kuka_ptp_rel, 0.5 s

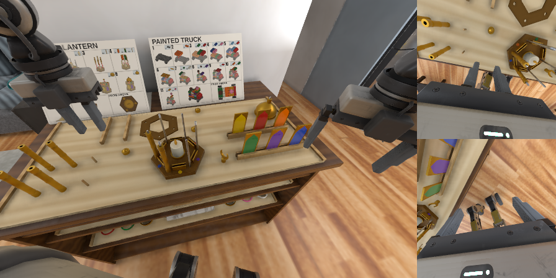R joints 113 56 -96 121 -73 94 -97, 359 -203 194, 0 0 -100, -31 -95 0, 110. L joints 118 82 -99 123 -76 103 -113, 323 340 196, 0 -1 -100, 42 -91 1, 33. Torso joints 354. Base. Head 12 46. Camera 119 17 428, 68 14 -72, 21 -98 0

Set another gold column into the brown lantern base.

L: PTP_REL {A1 -4.54, A2 13.32, A3 0.73, A4 -9.70, A5 -9.58, A6 1.19, A7 -23.77}
L: GRIP(35.7)
